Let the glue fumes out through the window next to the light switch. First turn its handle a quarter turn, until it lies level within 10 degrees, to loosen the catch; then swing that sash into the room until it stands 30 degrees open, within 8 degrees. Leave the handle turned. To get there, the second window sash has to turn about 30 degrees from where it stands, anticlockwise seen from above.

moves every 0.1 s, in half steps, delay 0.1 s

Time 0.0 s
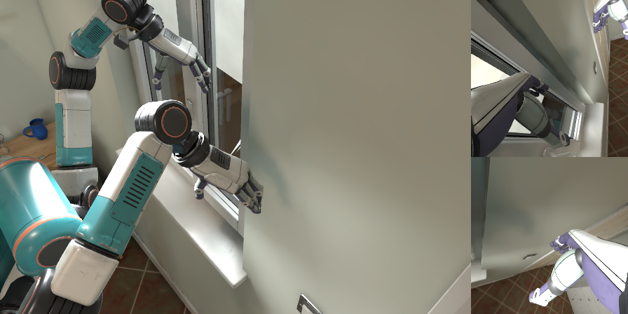C546 R500652372500600500600500492093t515490622i521603619m504605623r487605619l472601598e440642310 L472636441500600500400500508093t515510622i521397619m504395623r487394619l472399598e396645469

hold
R500502500 L500502500
R500510500e507514499 L500510500e501510501
R500520500e510528499 L500518500e503522500
R500528500e510538501 L500528500e503532500
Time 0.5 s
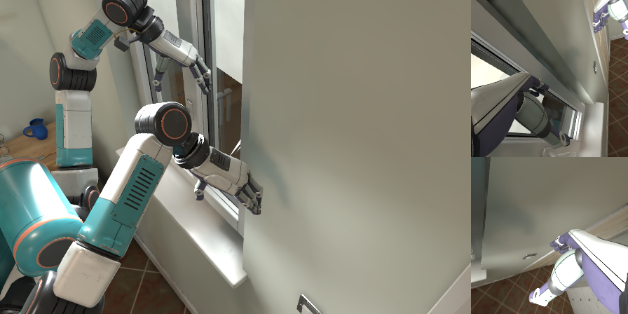C546 R500654373500600500600500492093t515490622i521603619m504605623r487605619l472601598e441643309 L472637441500600500400500508093t515510622i521397619m504395623r487394619l472399598e396646469

R499536499e510544499 L500536500e503538500
R499544499e511548497 L497544500e501544504
R500552500e513550493 L499552499e500550508
R500548500e510548496 L499546499e501546504
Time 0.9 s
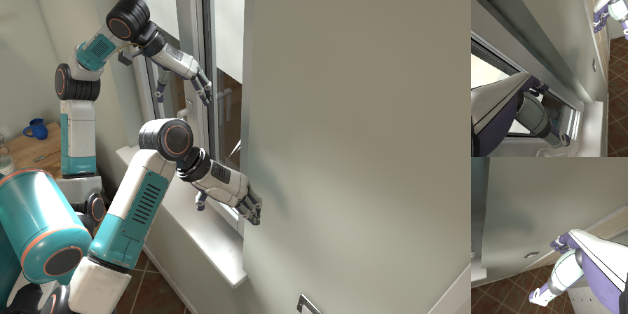C546 R501663372500600500600500492093t515490622i521603619m504605623r487605619l472601598e443652309 L472646441500600500400500508093t515510622i521397619m504395623r487394619l472399598e397655470

R500542500e507546499 L500542500e504544501
R499540499e506544500 L500540500e503542500
R500542500e506544500 L500542500e503542500
R500542500e507544499 L500542500e503542500
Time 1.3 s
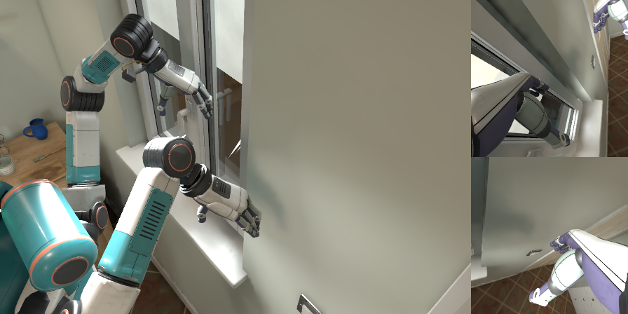C546 R501673372500600500600500492093t515490622i521603619m504605623r487605619l472601598e445663308 L472656441500600500400500508093t515510622i521397619m504395623r487394619l472399598e397665471

R500538500e507544501 L500538500e503542500
R500538500e507544501 L499540499e504542501
R499542499e507544499 L499542499e503544503
R499542499e507544499 L500540500e503542500
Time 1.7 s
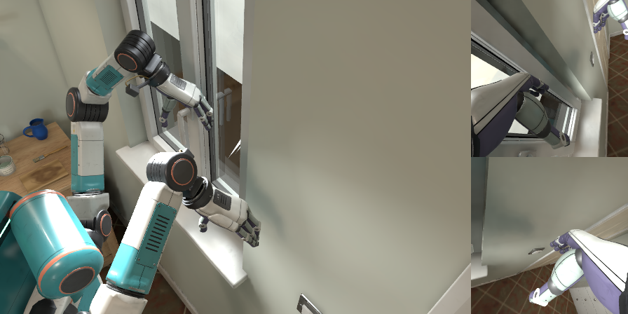C546 R501682372500600500600500492093t515490622i521603619m504605623r487605619l472601598e446673308 L472666440500600500400500508093t515510622i521397619m504395623r487394619l472399598e398674471

R500540500e506544500 L500540500e504542499
R499540501e507544501 L500542500e506544500
R499542501e508544500 L500542500e504544501
R500540500e507544499 L500540500e504542501
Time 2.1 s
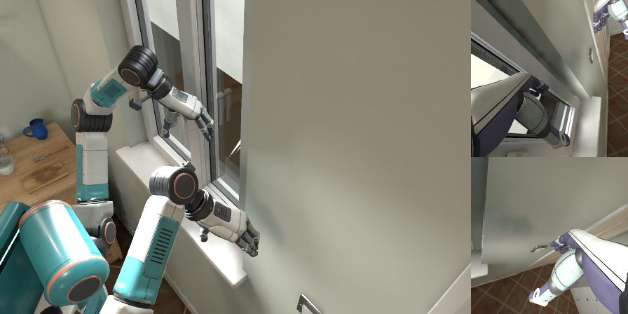C546 R501690372500600500600500492093t515490622i521603619m504605623r487605619l472601598e448683308 L473674441500600500400500508093t515510622i521397619m504395623r487394619l472399598e399684471

R499542499e508544497 L499542499e504542501
R499540499e507544499 L499540499e503542500
R499540499e508544500 L497540500e504542501
R500538500e508542500 L499538501e506542500
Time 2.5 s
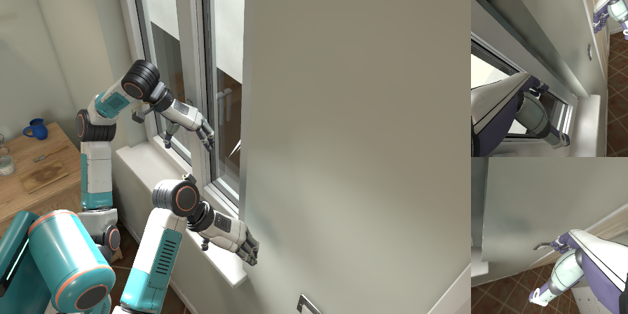C546 R501701372500600500600500492093t515490622i521603619m504605623r487605619l472601598e450692307 L473684440500600500400500508093t515510622i521397619m504395623r487394619l472399598e399694472

R500538500e508542500 L499538501e506542500
R497538500e508542500 L499538499e504542499
R497534500e508542503 L496532499e506540497
R497524500e506536506 L497524500e506532494
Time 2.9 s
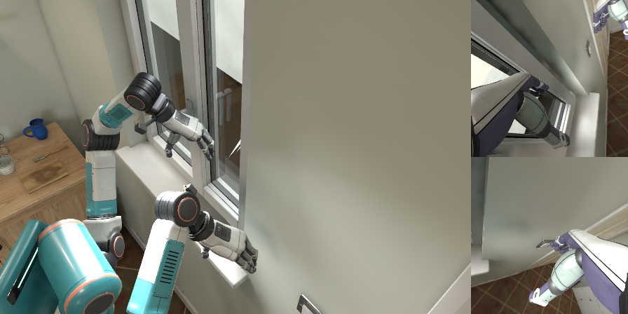C546 R501709372500600500600500492093t515490622i521603619m504605623r487605619l472601598e451702307 L472693441500600500400500508093t515510622i521397619m504395623r487394619l472399598e400703472

R497514500e504522504 L497514500e501520496
Re503508500
hold
hold
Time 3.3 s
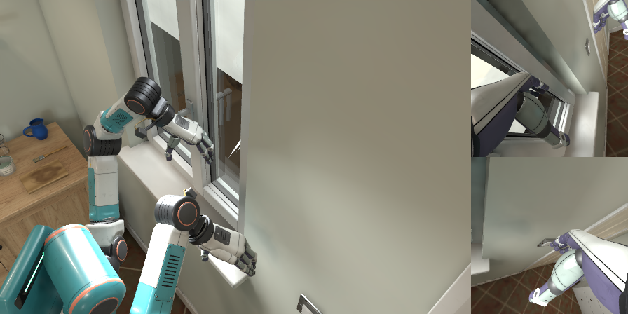C546 R500712372500600500600500492093t515490622i521603619m504605623r487605619l472601598e452707308 L472695441500600500400500508093t515510622i521397619m504395623r487394619l472399598e401708471

R500502500
hold
L497500500t500498500i500501501m500502500r500502500l500501501
L496502504508502500500t500495500i500504501m500505500r500505500l500503502
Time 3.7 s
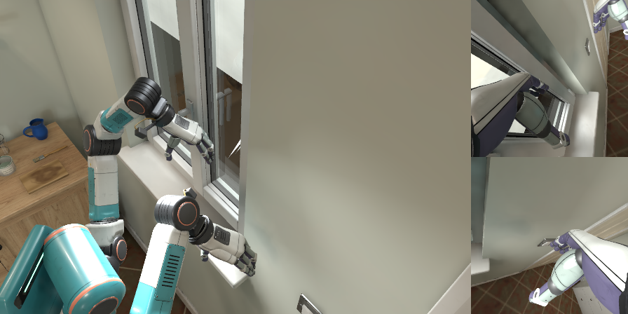C546 R500712372500600500600500492093t515490622i521603619m504605623r487605619l472601598e452707307 L472695441500600500400500508093t515510622i521397619m504395623r487394619l472399598e401708471

L493506510518506499500t500492500i500508502m500508500r500508500l500506503
L489510514527508496500t500490500i500510503m500510500r500510500l500507504
L486512520533510496500t500489500i500506502m500511500r500511500l501508504
L483512523535512496500t500489500i500506502m500511500r500511500l501507503
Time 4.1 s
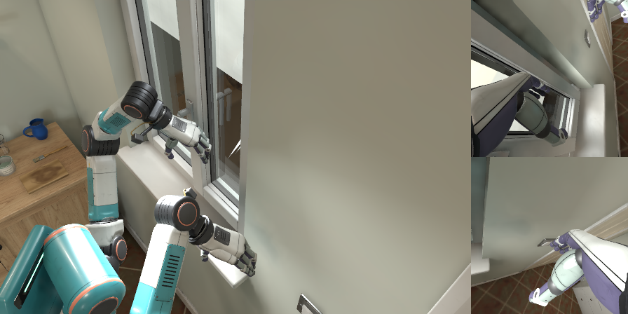C546 R500712372500600500600500492093t515490622i521603619m504605623r487605619l472601598e452707307 L470697444502599515401501513081t515500622i521405622m504405623r488404620l472405602e399708471

L484512521535512496500t500489500i500507501m500511500r500511500l501507503
L484514521535512496500t500491500i500509501m500510500r500510500l500508503
L484514521535512496500t500493500m500505500r500504500l500504501
L483514523534510497500i500505500m500503500r500503500l500504501
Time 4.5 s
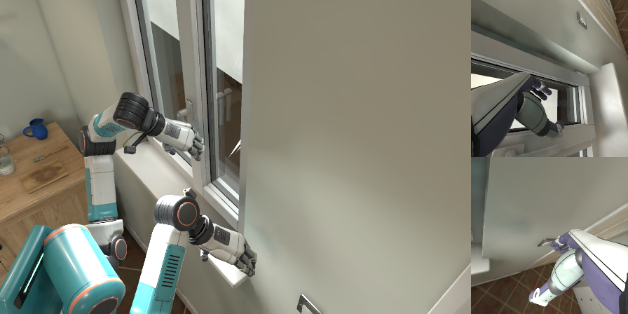C546 R500712372500600500600500492093t515490622i521603619m504605623r487605619l472601598e452707307 L467700450508591541402499522057t515488622i521414623m504418623r488418620l472415605e396711474

L483514523534510497500t500502500i500504500
L484514521535512496500t500501500i500504500
L484514521535512496500i499500500l500501500
L484514524535510496500t500494499i500504500m500503500e473524513
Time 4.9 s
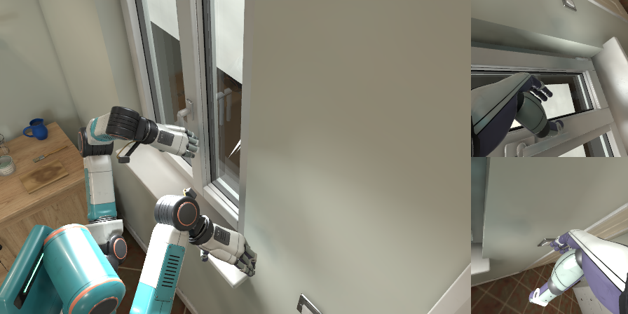C546 R500712372500600500600500492093t515490622i521603619m504605623r487605619l472601598e452707307 L464702456516576563404496529053t515487622i521419623m504419623r488419620l472417606e392715477

L484514524535510496500t500499500i500501500m500501500l500498500e469526511
L483514523535512496500t500496500i500502500m500501500l500500501
L484516524534512497500t500501500i500499500m500499500
L484516524534510497500e489540525
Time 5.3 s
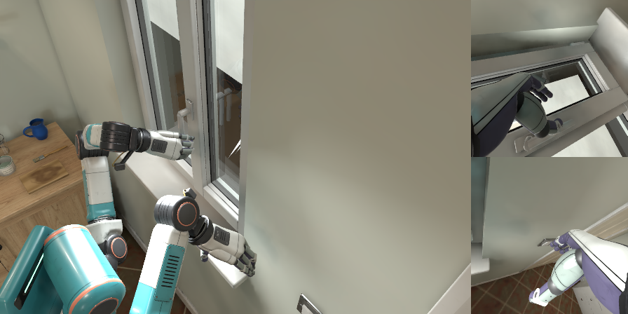C546 R500712372500600500600500492093t515490622i521603619m504605623r487605619l472601598e452707308 L461705461524556579407490535048t515484622i521421623m504421623r488419620l472417606e387722481

L484516524534510497500e477538520
L486512520528510497500e480536517
L489508514521506499500
L496506507511502500500
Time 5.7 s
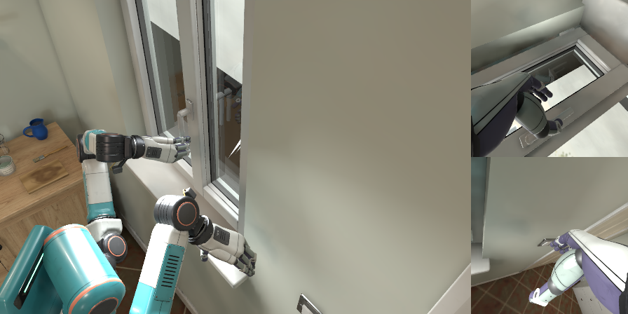C546 R500712372500600500600500492093t515490622i521603619m504605623r487605619l472601598e452707308 L458707466531538587409484539050t515485622i521420623m504420623r488419620l472418606e384731486

L499502501
L499500499500500500500
hold
L500500503t500499500i500501500m500502500r500502500l500502500
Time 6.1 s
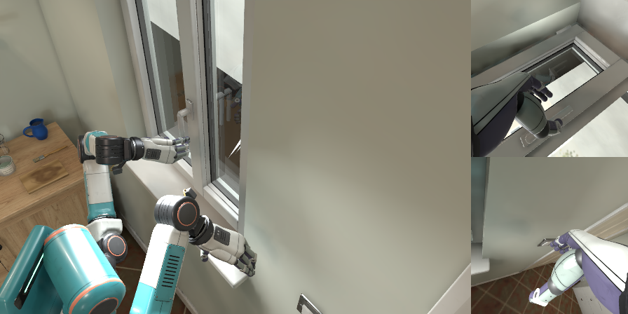C546 R500712372500600500600500492093t515490622i521603619m504605623r487605619l472601598e452707308 L458708467532533589410482539050t515485622i521420623m504420623r488419620l472418606e384733487

L506504517t500495500i500504500m500505500r500505500l500505501
L510510533m500505500l500503501
L511514540i500504500m500505500r500505500
L513512538i500506500m500505500r500506500l500503501
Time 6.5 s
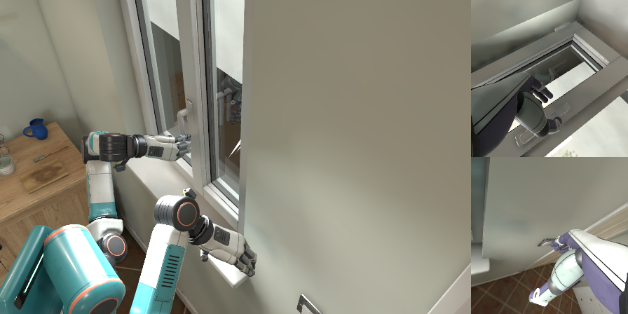C546 R500712372500600500600500492093t515490622i521603619m504605623r487605619l472601598e452707308 L459709472532533589410482539042t515481622i521424623m504425623r488424620l472422607e386736489

L511510531i500506500m500505500r500506500l500505501e507526513
L508508525t500497500i500506500m500505500r500506500e494518506
L506506520t500496500i500506500m500505500r500506500l500505500e496514504
L503504514t500496500i500506500m500505500r500506500e503512506
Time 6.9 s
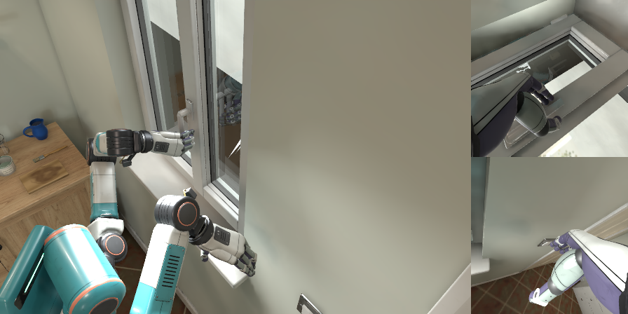C546 R500712372500600500600500492093t515490622i521603619m504605623r487605619l472601598e452707308 L462712479532533589410482539034t515479622i521430623m504431623r488431620l472426608e388742492

L503504508t500496500i500506500m500505500r500506500l500504500e503510506
L501502504t500496500i500507499m500505500r500506500l500506500
Lt500495500i500506499m500505500r500506500l500506500
Lt500495500m500505500r500506500l500505500
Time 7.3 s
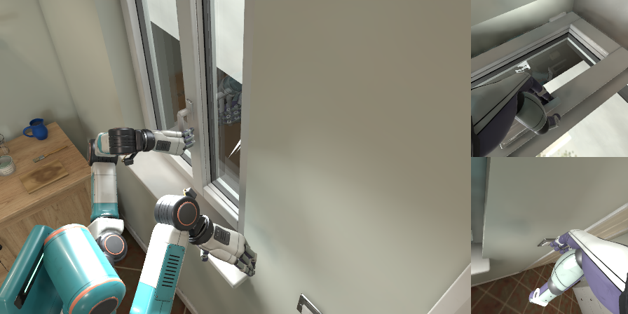C546 R500712373500600500600500492093t515490622i521603619m504605623r487605619l472601598e452707308 L463713481532533589410482539022t515474622i521438623m504437623r488438620l472433608e388744493

Lt500495500i500499500m500505500r500506500l501505500
Lt499495500m500505500r500506500l501504500
Lt499495500m500505500r500506500l500505500
Lt500495500m500505500l500505500
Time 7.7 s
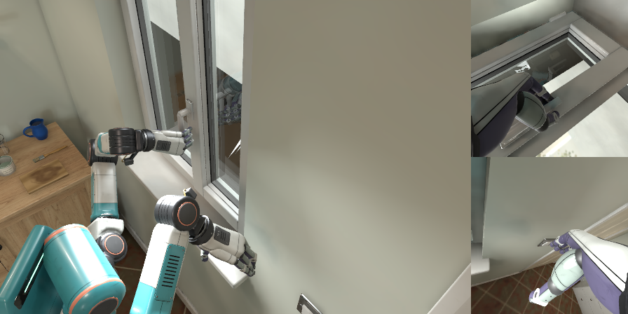C546 R500712372500600500600500492093t515490622i521603619m504605623r487605619l472601598e452707308 L463712481532533589410482539013t515468622i521437623m504443623r488446620l473439608e388744493

Lt500495500m500505500l500505499
Lt500495500l500506499
L499498499499500499500t500499500i500501500m500501500r500499500l500503499
L504498493494500494500t501488495i500507498m500504497
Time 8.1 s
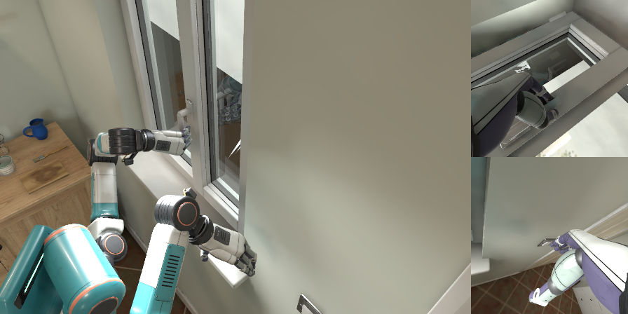C546 R500712372500600500600500492093t515490622i521603619m504605623r487605619l472601598e452707308 L463712481532533589410482539008t515464622i521437623m504447624r488449620l472444607e388744493

L510498487489500489500t503479490i500513497m500507496
L516496479480502483500t504469484i499516495m501508495
L523492469475502477500t505466481i499512496m501506497
L531490460473502476500t505465482i499511496m501506497
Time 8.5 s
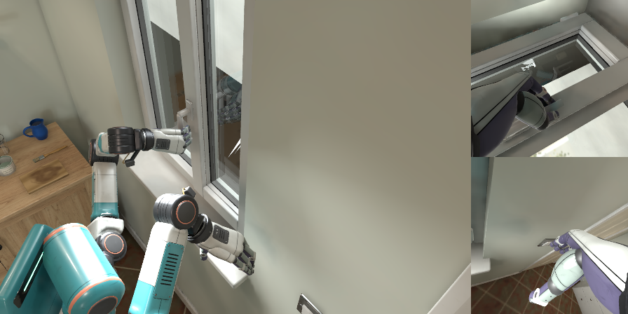C546 R500712373500600500600500492093t515490622i521603619m504605623r487605619l472601598e452707308 L463712480534538586408493540005t515467623i521445621m504451621r488448620l472446607e389744493

L534486458473502476500
L531482460472502475500
L528478463472502475500
L525474463472502475500m499505497
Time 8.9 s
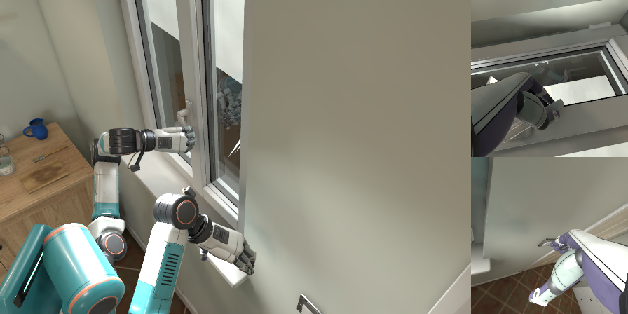C546 R500712373500600500600500492093t515490622i521603619m504605623r487605619l472601598e452707308 L469711474542549576410518539004t516467623i520445621m505452621r488448620l472446607e391744494

L525472463472500475500
L525468466472500475500
L523464469472502475500
L520462472472502475500
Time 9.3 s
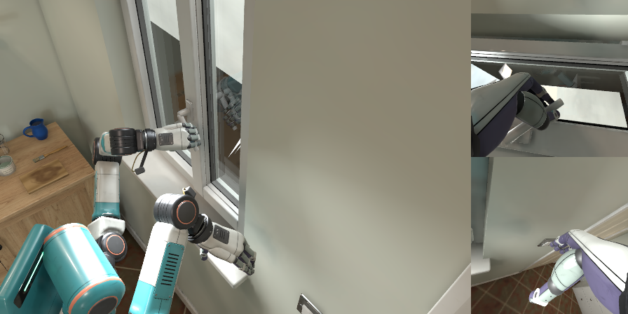C546 R500712373500600500600500492093t515490622i521603619m504605623r487605619l472601598e452707308 L473706469552556565415542532004t517468623i520445621m504452621r488448620l472446607e392743494

L517462475472500475500
L514458475472500475500
L513456479473500473500
L510458482473500473500
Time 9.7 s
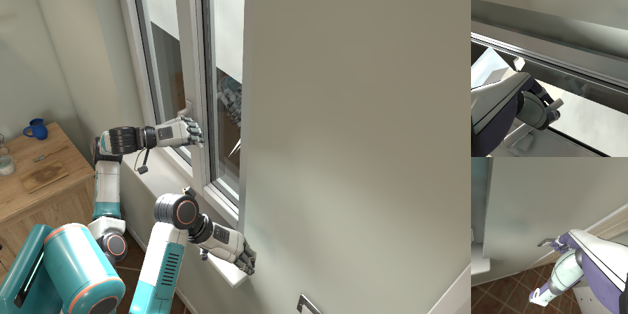C546 R500712373500600500600500492093t515490622i521603619m504605623r487605619l472601598e452707308 L477700465562558552425562520004t517468623i520445621m504453620r488448620l472446607e393742493

L507458484473502473500
L504458487472502475500
L503458489472500475500
L501456490473500473500
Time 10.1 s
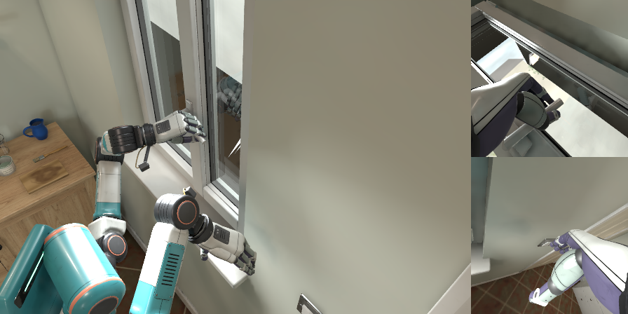C546 R500712373500600500600500492093t515490622i521603619m504605623r487605619l472601598e452707308 L478693463574555538439579503004t517468623i520446621m504453620r488448620l472446607e394743494

L499456493475500475500
L497462494479500479500
L497468494483500483500
L494476492490498490500
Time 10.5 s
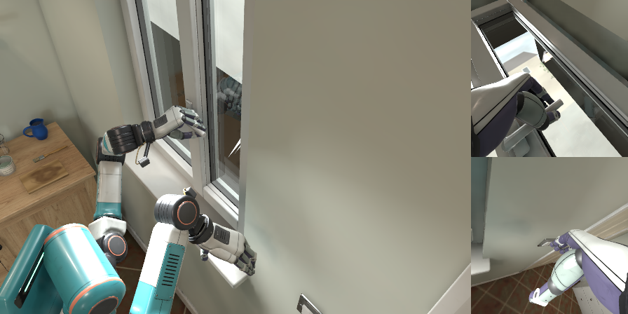C546 R500712373500600500600500492093t515490622i521603619m504605623r487605619l472601598e452707308 L479687462582549529452587488005t516469623i520447621m504453620r488448620l472446607e395743494

L490478484497494494500t504462481
L482482473501488496500
L473486462501482496500
L468488448501476499500
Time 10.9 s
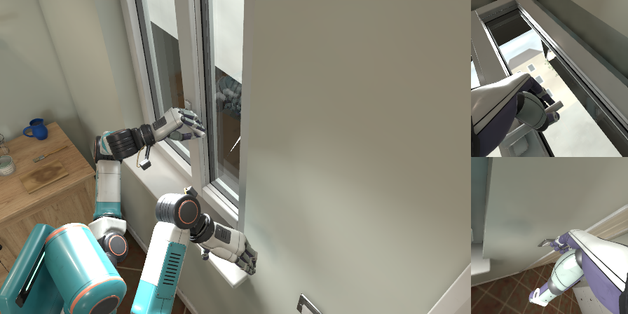C546 R501712373500600500600500492093t515490622i521603619m504605623r487605619l472601598e452707308 L478687461582548532455588482006t514470623i520447620m504453620r488448620l472446607e393741493

L468492439501472499500
L470494436501470499500
L476496439501470499500
L482494442500470500500t505466483i500512496
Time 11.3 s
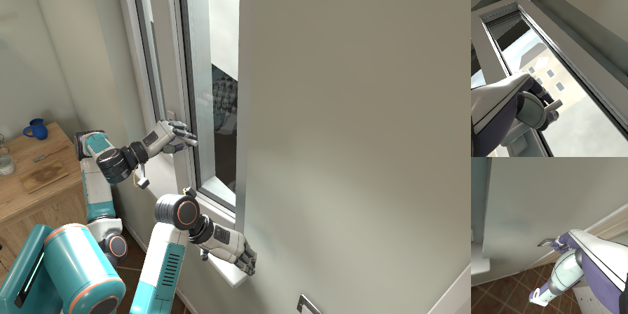C546 R500712373500600500600500492093t515490622i521603619m504605623r487605619l472601598e452707308 L473688452574547548461588474004t514467622i520445621m504452621r488448620l472446607e385725483

L486492446499472501500
L489490452500478500500t505468484i500514494m501506496e500438435
L492492460501484499500e513456453
L494492472500488500500e516468467
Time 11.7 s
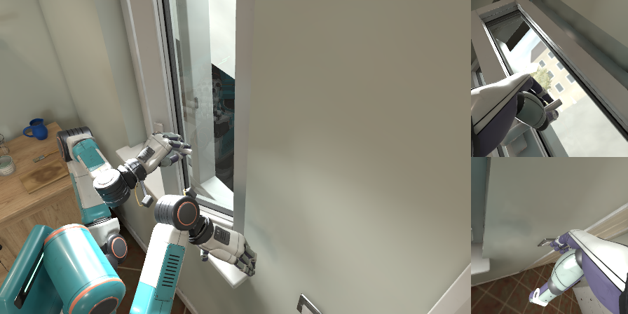C546 R500712373500600500600500492093t515490622i521603619m504605623r487605619l472601598e452707308 L469688442562547562467588466003t514466622i519444621m503452621r488448620l472446607e381710468

L497490480500492500500e516478479
Le508488489
L497490492
hold
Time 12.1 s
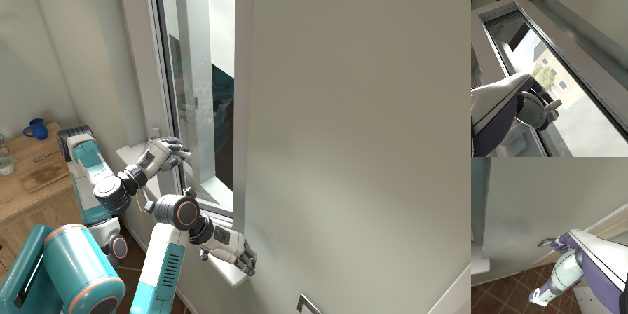C546 R500712373500600500600500492093t515490622i521603619m504605623r487605619l472601598e452707307 L469688439559547565469588465003t514466622i519445621m503452620r488448620l472446607e384705464

hold
Lt502483494i501507498m501503499
Lt500501500i500501500m500499500
Li500499500r500499500l500499500
hold
Lt501498499i500499500m500499500r500498500l500498500
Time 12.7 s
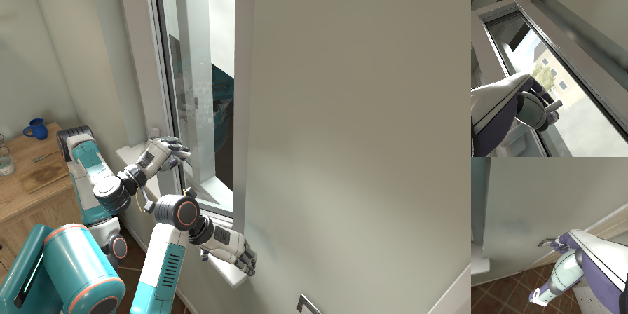C546 R500712373500600500600500492093t515490622i521603619m504605623r487605619l472601598e453707307 L469688439559547565469588465007t514469623i520444621m504451621r488448620l472446607e384705464

Li500498500r500498500
Lt501501499i500495501m499494500r500494500l499495501
L499498499500498500500t501504498i500487501m500489500r500489500l498489501
Lt501507498i501483502m500485501r500485500l499485501
